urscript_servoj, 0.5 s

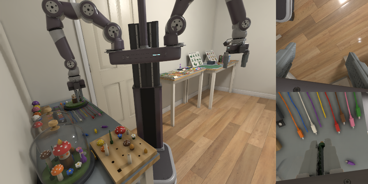R joints 65 46 28 116 -3 -10 -95, 174 -425 930, 0 1 -100, -55 84 1, 13. L joints 89 22 35 98 0 25 -89, 67 546 1057, 0 0 -100, 0 100 0, 94. Torso joints 884. Base. Camera 879 25 1199, -94 -10 -32, -8 99 -8
servoj([1.1284, 0.8093, 0.4915, 2.0162, -0.0567, -0.1672, -1.6537]) # right
rq_move(220) # right
servoj([1.5504, 0.3826, 0.6162, 1.7047, 0.0005, 0.4401, -1.5508]) # left
rq_move(0) # left
set_torso([0.884])
set_base([0.000, 0.000, 0.0000])

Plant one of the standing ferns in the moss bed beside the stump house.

servoj([1.4992, 0.8784, 0.3710, 1.8449, -0.0287, 0.0518, -2.0516]) # right
rq_move(228) # right
servoj([1.5497, 0.3816, 0.6167, 1.7056, -0.0008, 0.4386, -1.5491]) # left
set_base([0.000, 0.000, 0.0001])
